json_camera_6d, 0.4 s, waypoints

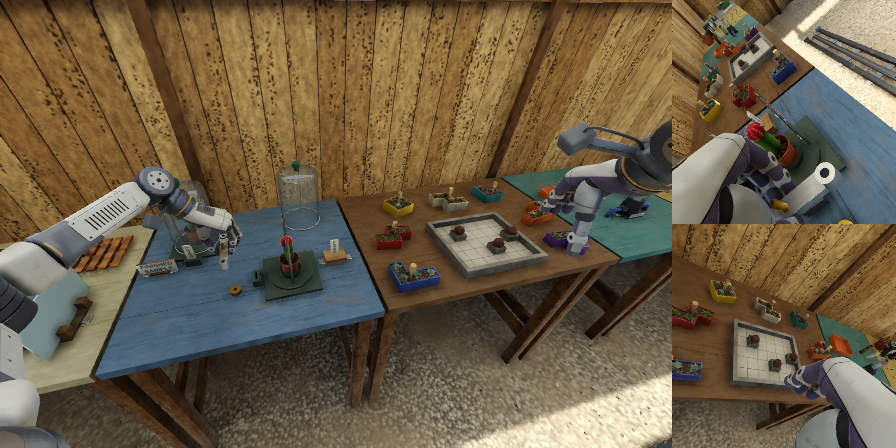R 375 3 452, 0 79 61, 29 -59 75, 96, tips 15 -12 123, 21 106 124, 4 106 125, -13 107 122, -28 104 102. L -294 67 714, 0 79 61, -98 13 -17, 15, tips 16 -31 124, 21 -61 125, 4 -61 124, -13 -59 122, -27 -57 109. Base. Camera 665, 0 -79 -61
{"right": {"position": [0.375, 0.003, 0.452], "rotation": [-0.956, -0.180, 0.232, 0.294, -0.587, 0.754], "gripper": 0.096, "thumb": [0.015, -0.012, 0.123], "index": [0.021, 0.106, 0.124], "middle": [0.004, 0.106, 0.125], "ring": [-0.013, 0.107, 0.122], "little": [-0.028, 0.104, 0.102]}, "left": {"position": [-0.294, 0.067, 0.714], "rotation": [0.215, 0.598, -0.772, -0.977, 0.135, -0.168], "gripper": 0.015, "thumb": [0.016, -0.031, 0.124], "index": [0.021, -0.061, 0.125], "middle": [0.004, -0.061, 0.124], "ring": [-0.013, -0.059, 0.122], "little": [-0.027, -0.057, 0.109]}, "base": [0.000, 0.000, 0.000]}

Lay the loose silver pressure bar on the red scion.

{"right": {"position": [0.375, 0.003, 0.452], "rotation": [-0.956, -0.180, 0.232, 0.293, -0.587, 0.754], "gripper": 0.096, "thumb": [0.015, -0.012, 0.123], "index": [0.021, 0.106, 0.124], "middle": [0.004, 0.106, 0.125], "ring": [-0.013, 0.107, 0.122], "little": [-0.028, 0.104, 0.102]}, "left": {"position": [-0.158, -0.019, 0.720], "rotation": [0.247, 0.590, -0.769, -0.969, 0.154, -0.193], "gripper": 0.001, "thumb": [0.016, -0.044, 0.120], "index": [0.020, -0.052, 0.122], "middle": [0.004, -0.059, 0.124], "ring": [-0.013, -0.057, 0.122], "little": [-0.027, -0.057, 0.109]}, "base": [0.000, 0.000, 0.000]}
